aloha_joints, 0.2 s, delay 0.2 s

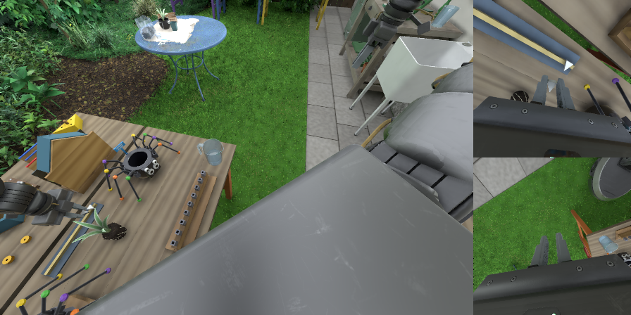R joints -15 129 -16 76 -56 48 -119, 395 -704 426, 12 7 -99, -54 84 0, 16. L joints 76 47 -97 77 -68 -3 2, 550 409 86, 3 -7 -100, 90 -44 6, 18. Torso joints 835. Base. Camera 110 -36 717, 46 -28 -84, -51 -86 0
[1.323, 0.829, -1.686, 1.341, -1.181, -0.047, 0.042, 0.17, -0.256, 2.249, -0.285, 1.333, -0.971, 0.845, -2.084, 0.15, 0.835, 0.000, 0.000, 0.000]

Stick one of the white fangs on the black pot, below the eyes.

[1.333, 0.858, -1.612, 1.566, -1.216, -0.112, 0.536, 0.09, -0.257, 2.248, -0.286, 1.332, -0.970, 0.846, -2.085, 0.15, 0.835, 0.000, 0.000, 0.000]
